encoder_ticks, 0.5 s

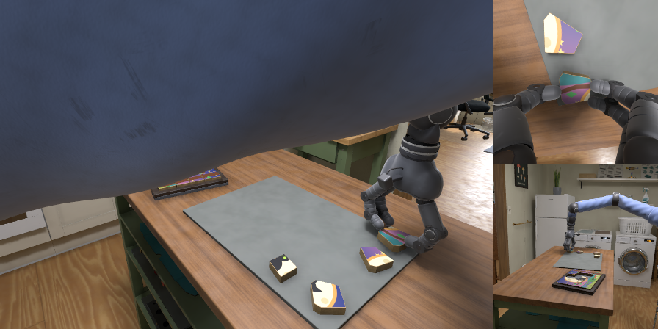R joints 117 46 -124 93 -74 18 60, 822 -394 31, 1 3 -100, 28 96 3, 45, tips 0 -35 160, 15 32 160, -15 32 160. Torso joints 581. Base. Camera 259 -584 403, 60 70 -39, 76 -65 0
3383,2567,640,3104,1206,2258,2735,45,0,-35,160,15,32,160,-15,32,160,581,0,0,2048

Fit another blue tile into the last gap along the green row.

3404,2555,651,3131,1193,2270,2770,30,0,-31,158,15,29,159,-15,29,159,581,0,0,2048
